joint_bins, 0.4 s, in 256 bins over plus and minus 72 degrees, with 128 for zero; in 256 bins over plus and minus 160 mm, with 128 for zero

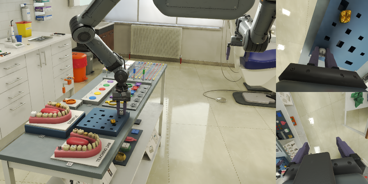R joints 32 -2 -3 69 2 -101 2, 605 -213 305, 0 0 -100, 0 -100 0, 94. L joints 0 48 -44 81 -42 -35 95, 268 371 38, -1 0 -100, -22 97 0, 23. Torso joints 785. Base. Camera -1032 -28 690, 91 22 -37, 24 -97 3

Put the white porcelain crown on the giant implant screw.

128 128 128 128 128 128 128 255 126 131 129 134 126 127 131 54 128 128 128 128
